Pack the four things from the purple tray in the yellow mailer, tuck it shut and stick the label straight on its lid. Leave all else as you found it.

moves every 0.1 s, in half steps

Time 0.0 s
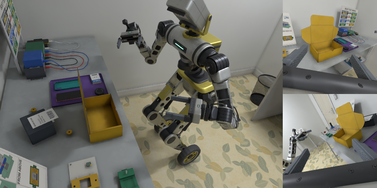C541 R488646525492507401404525509110e530703592 L536650410405509529530512595110e623694434

R500500500500500500497 L500500500500500500488
R491504499505504499500 L490506505500498493500
R477512500515510498494 L475512515499496483475
R465518500523516497500 L465518523498494473500
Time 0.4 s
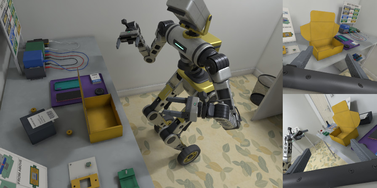C541 R486647525489512401404526514103e527702594 L534651412405515528529510595084e624693432

R461522499525520497496 L458520526496492467486
R461522499525520497500 L457522528497492466500
R462520501525520497496 L457522528497492466486
R461520502527520498500 L457520528496492467500
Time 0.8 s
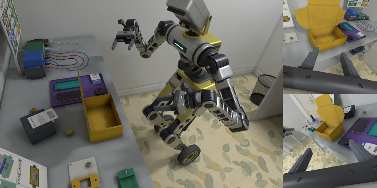C541 R477652525474534410409523535095e520696601 L523656419412542521525505597056e625682420

R461520502527522498496 L457520528496492467485
R463520503525520497500 L460520527498492468500
R465520504525518497500 L464520525498492468500e450438447
R463520503525520497496 L465518523497492470489e428464461
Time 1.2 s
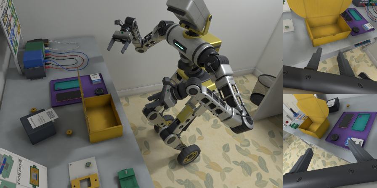C541 R468657526462551423416516552087e510688606 L514661424424563515520501598030e618666406

R463520503525520497500 L466516521498492473500
R463520503525520497496 L476512516498494480500
R462518505525520497500 L489504510499498490500
R464516506525520497497
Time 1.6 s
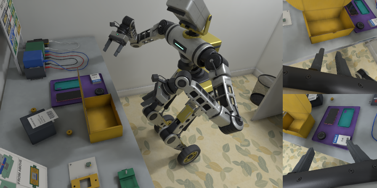C541 R461661526454564439424508565083e500679607 L510663427431572511517500599030e605664403

R468516506524518498500 L500500500
R476512504517512499500
R490504501508506498500
hold
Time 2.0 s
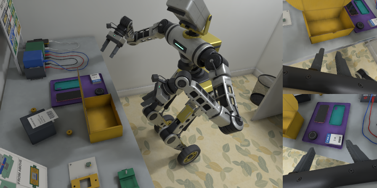C541 R456663527450572453431500573080e494674604 L510663427431572512517500599030e605664403

R500500500
hold
B500500498
B500500491
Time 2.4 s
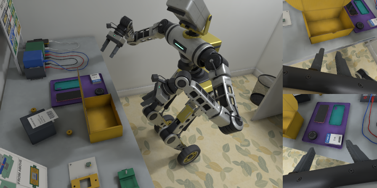C541 R456663528450572453432500573080e494674605 L510663428431572512517500598030e604664403

B500500480
B500500468
L499500502 B499500457
R501500503 B499500448
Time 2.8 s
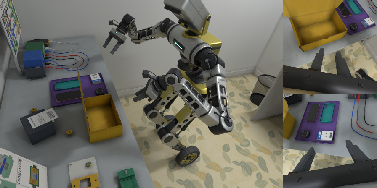C541 R457663542445572458440500580080e502674612 L500663436433572519528500596030e593664401

L499500502 B499500440
L497500501 B499500433
B499500428
B499500425
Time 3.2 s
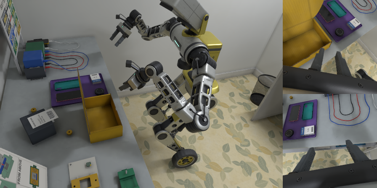C541 R464663568437572471458500591080e521674627 L483663456439572533547500588030e568664402

B499500423
B499500422
B499500424
B499500427
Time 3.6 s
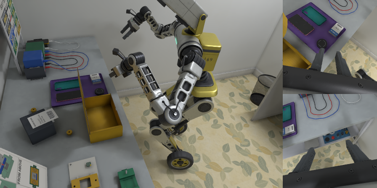C541 R477663595432572486480500598080e548674639 L470663482448572546566500575030e540664409

B500500432
B500500439
B499500447
B499500456
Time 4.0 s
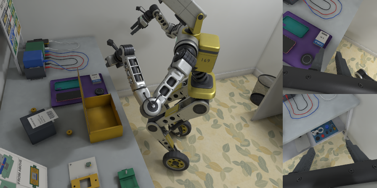C541 R490663612431572497496500600080e570674644 L465663501456572554578500563030e519664420

L501498498 B499500466
R498500499 B500500477
L501500498 B500500489
R498500499 B499500500
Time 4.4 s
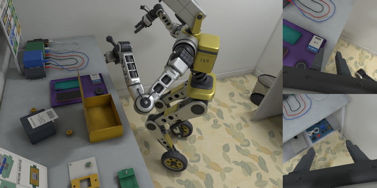C541 R497663618431572502504500600080e579674645 L463663510460572557582500557030e512664425

B494500509
L501500498 B488500517
R501498498 B482500525
R499498497 B477500533
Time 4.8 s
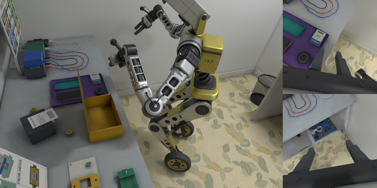C541 R497663613431572499499500600080e577674643 L469663502458572555579500561030e521664420

L499500497 B472499540
B467498547
B463498554
R501500498 B459498560
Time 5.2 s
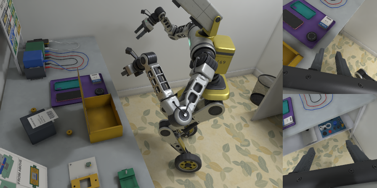C541 R499663596432572489485500599080e574674638 L487663483450572549570500571030e551664409

L501500498 B455498566
B451497570
B448496574
R500500500 B446496577
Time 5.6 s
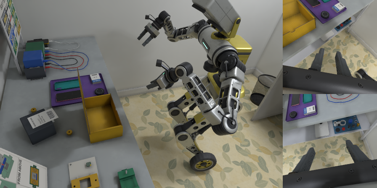C541 R509663569436572473462500592080e571674629 L524663456440572536551500586030e597664400

L502500501500498500500 B445496580
L500500500 B445496581
B444495582
B444495582
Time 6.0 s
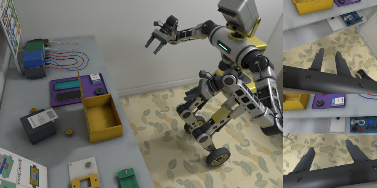C541 R522663547443572460443500582080e570674618 L562663440434572521530500595030e652664403

B444496581
L500500500 B446497579
B448497576
B450496572
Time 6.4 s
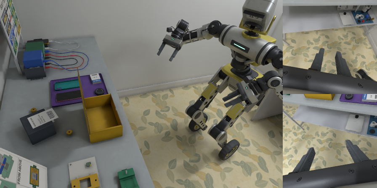C541 R545663525456572447423500563080e572674607 L612663433430572503503500600030e703664418

B453497567
L499500502 B457497563
B461498557
R499500502 B465498551
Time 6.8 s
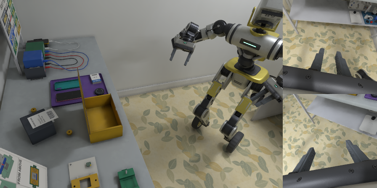C541 R562663515466572440413500550080e576674600 L643663435431572491487500599030e741664439

B470499544
B475499537
L498500499 B480500529
L497500501 B486500521
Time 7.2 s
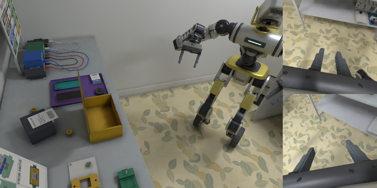C541 R575663510473572436408500539080e578674596 L666663440432572482474500597030e761664455

R497500501 B492500512
R497502501
B504500498
R500500500 L498500499500502500500 B512500493
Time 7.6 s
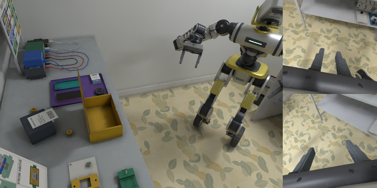C541 R576663509474572436407500538080e578674595 L667663440433572482474500597030e763664458

B520500489
B527500485
B534499482
B541499478
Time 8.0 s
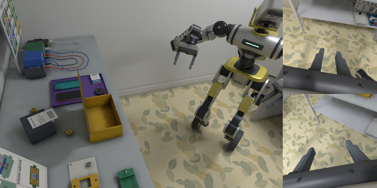C541 R565663505471572437409500542080e573674591 L653663432432572486479500598030e752664446

B547499474
L498502499 B553499471
R499500502 B558498468
B562498466
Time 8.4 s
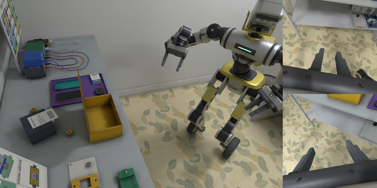C541 R545663498465572440414500550080e562673584 L625663417431572492488500599030e727664423

B565498464
B567498463
B569497462
B571497461
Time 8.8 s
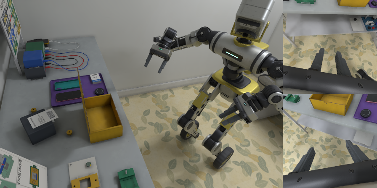C541 R520663493459572444420500560080e546673576 L590663403430572500500500600030e692664398

B571497461
B569498461
B567498462
R500500500 B565498464
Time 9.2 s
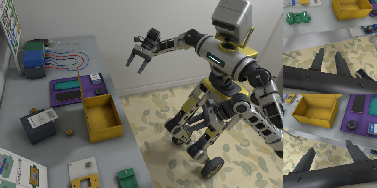C541 R493663490452572450428500569080e529673570 L553663393431572508512500599030e653664376

B562498467
B558498469
B552499471
B547499474
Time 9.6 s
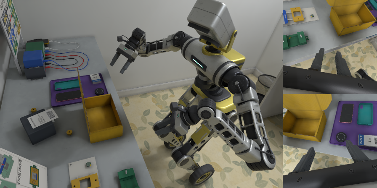C541 R472663490448572454434500575080e515673566 L522663388432572515521500598030e619664361

B541499477
B534499481
B526500485
R501498498 B519500489
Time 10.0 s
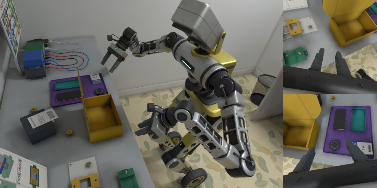C541 R460663491446572457439500579080e506673565 L504663386433572518526500597030e597664353

B512500494
hold
R502500501
hold
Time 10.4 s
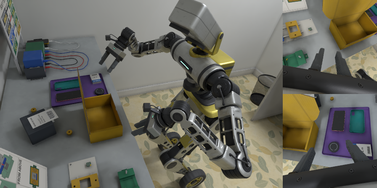C541 R458663491445572458439500579080e504673564 L502663386433572519527500596030e593664352

hold
hold
hold
R496524500501494498500
R488548500502486497500
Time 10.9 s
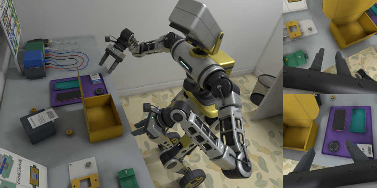C541 R457667491447573456436500577080e505674565 L502663386433572519527500596030e593664352

R481566500505480496500
R479574499505478496500
R484570500505480496500
R488554500505484496500
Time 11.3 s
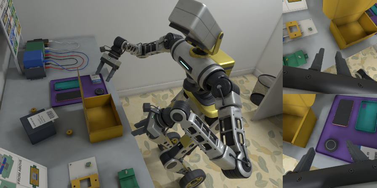C541 R453681491457576452425500567080e511678568 L502663386433572519527500596030e593664352

R493528500
hold
hold
hold
R492524486500500500495
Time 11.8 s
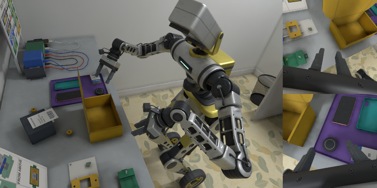C541 R453684491458577451424500565080e512678568 L502663386433572519527500596030e593664352

R484548472500498500490
R481558470
R484558476e510528476
R492552486
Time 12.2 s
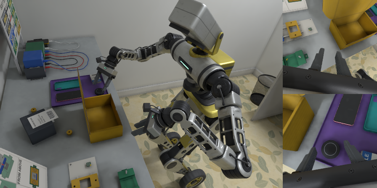C541 R449693486459577451423500564070e513683563 L502663386433572519527500596030e593664352

R499540495
R500522500
hold
hold
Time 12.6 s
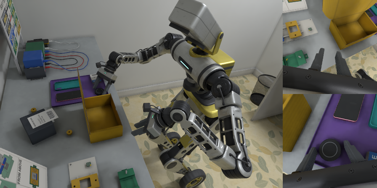C541 R449701485459577451423500564070e515685563 L502663386433572519527500596030e593664352

R500498500500500500479
hold
R500500500
hold
hold
R500500500500500500493
R500500500500500500504
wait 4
